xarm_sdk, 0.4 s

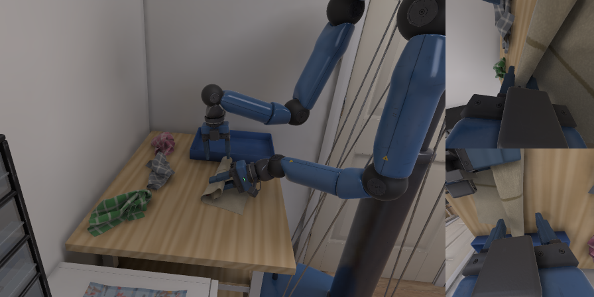R 462 -128 86, -14 1 -99, 99 -9 -14, 65. L 470 -12 35, 91 -8 -41, -41 4 -91, 23. Base. Camera 480 828 583, -3 -90 -44, -100 0 6
right.set_servo_cartesian([461.5, -127.7, 86.0, -171.9, -0.1, 84.6])
right.set_gripper_position(584)
left.set_servo_cartesian([469.6, -12.4, 35.2, -114.3, 0.3, -95.2])
left.set_gripper_position(210)
base.move(0.0, 0.0, 0.0)

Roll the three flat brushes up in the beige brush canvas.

right.set_servo_cartesian([461.7, -127.7, 85.7, -171.9, -0.1, 84.6])
left.set_servo_cartesian([469.7, -12.6, 35.9, -114.1, 0.4, -95.1])
left.set_gripper_position(184)
base.move(-0.1, 0.0, 0.0)
